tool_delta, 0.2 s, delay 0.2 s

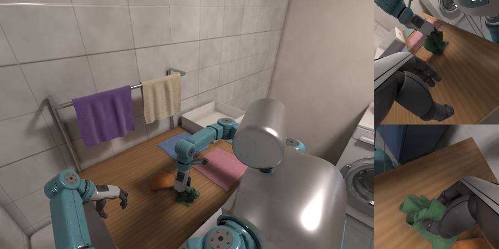R -10 700 578, 20 92 34, -47 40 -79, 15, tips 15 32 124, 21 58 125, 4 65 125. L -276 619 425, 0 100 -1, -78 -1 -62, 50, tips 15 -14 124, 21 -79 126, 4 -79 125. Base. Camera 762, -1 51 86, 100 1 0

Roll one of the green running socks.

R499522490529501501485t501505499i499495498m500498499 L500500500500500500501t500500500i500499499m500500500
